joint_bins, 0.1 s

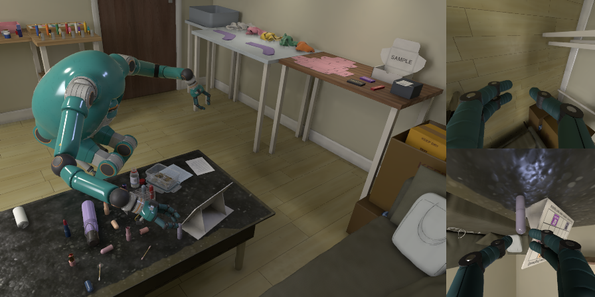R joints 34 57 22 72 94 -43 -143, 626 -565 503, 82 22 -53, -27 96 -2, 27, tips 0 -22 146, 12 21 146, -12 22 146. L joints 42 73 3 120 -134 87 74, 560 414 575, 47 19 -86, 67 56 48, 27, tips 0 23 145, 12 -21 146, -12 -21 146. Torso joints 158. Base. Camera 896 -1522 1438, -9 85 -51, 99 14 6

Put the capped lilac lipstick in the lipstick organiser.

132 146 117 131 115 116 143 57 128 128 128 128 128 128 128 128 128 128 128 128 128 128 128 128 56 128 128 128 128 128 128 128 128 128 128 128 128 128
